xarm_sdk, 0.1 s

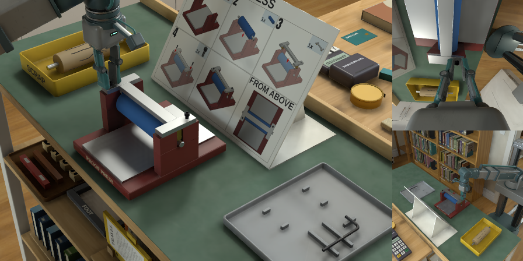R 615 -137 144, 0 0 -100, -99 -14 0, 16. Base. Camera 70 -1090 832, 50 62 -60, 78 -62 0
arm.set_servo_cartesian([614.8, -137.3, 143.8, -179.9, 0.1, -82.0])
arm.set_gripper_position(141)
base.move(0.0, 0.0, 0.0)

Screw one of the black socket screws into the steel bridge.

arm.set_servo_cartesian([614.8, -137.3, 143.9, -179.9, 0.1, -45.0])
base.move(0.1, 0.0, 0.0)
